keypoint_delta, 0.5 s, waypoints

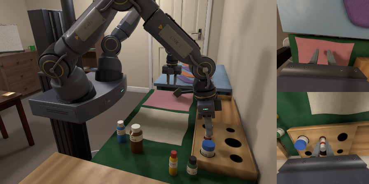R 231 349 504, 19 98 -7, 35 0 94, 18. L 192 359 1014, 0 100 0, 93 0 -36, 28. Base. Camera 418, -1 37 93, 100 4 0

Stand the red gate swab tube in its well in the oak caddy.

R500509501503500505499500494 B500500500
